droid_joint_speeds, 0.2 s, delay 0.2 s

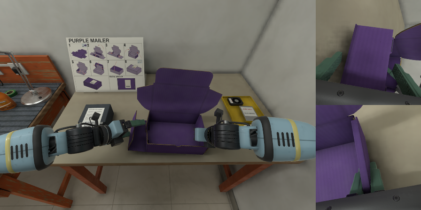R joints 95 48 -104 119 32 -64 91, 490 -187 23, 53 8 -84, -1 -100 -10, 9. L joints 83 53 -91 119 24 -26 111, 487 97 75, 54 -65 -53, 0 -63 77, 102. Torso joints 443. Base. Head 0 47. Camera 172 0 556, 68 0 -73, 0 -100 0

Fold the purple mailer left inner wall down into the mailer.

[0.00, 0.00, 0.00, 0.00, 0.00, 0.01, 0.00, 1.00, 0.00, 0.00, 0.00, 0.01, 0.00, -0.01, 0.00, 0.07, 0.000, 0.000, 0.000, 0.00, 0.00, 0.00]
